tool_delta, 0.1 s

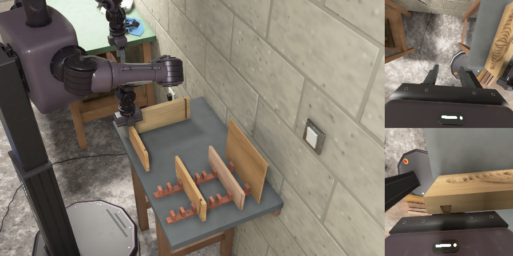R -264 1247 1343, 0 100 -1, 91 0 41, 14. L -319 1047 1635, 0 100 0, 41 0 -91, 50. Base. Camera 1286, 0 67 74, 100 0 0

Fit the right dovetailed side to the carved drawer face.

R499500517500498500486 L500500500 B500500500
